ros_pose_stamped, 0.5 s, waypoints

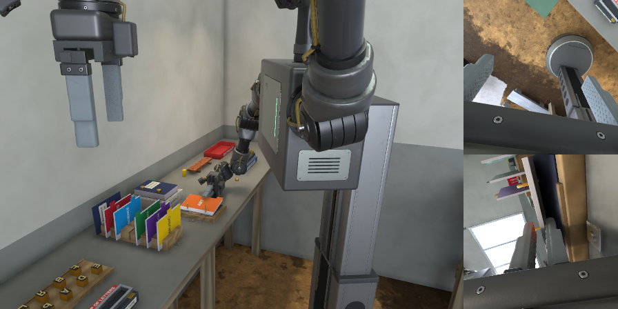R 299 -447 47, 42 88 -21, -9 -19 -98, 13. L 426 444 573, 0 0 -100, 0 -100 0, 110. Base. Camera 307 857 668, -8 -95 -31, -100 8 2
right_pose: {position: {x: 0.2989, y: -0.4468, z: 0.0465}, orientation: {x: -0.759, y: 0.170, z: -0.139, w: 0.612}}
right_gripper: {position: 0.0131}
left_pose: {position: {x: 0.4263, y: 0.4439, z: 0.5733}, orientation: {x: -1.000, y: 0.000, z: 0.000, w: 0.000}}
left_gripper: {position: 0.1100}
base: {forward: 0.0000, left: 0.0000, turn_left: 0.000}

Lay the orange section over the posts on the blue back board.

right_pose: {position: {x: 0.2864, y: -0.4735, z: 0.0822}, orientation: {x: -0.797, y: 0.109, z: -0.128, w: 0.579}}
left_pose: {position: {x: 0.4262, y: 0.4439, z: 0.5733}, orientation: {x: -1.000, y: 0.000, z: 0.000, w: 0.000}}
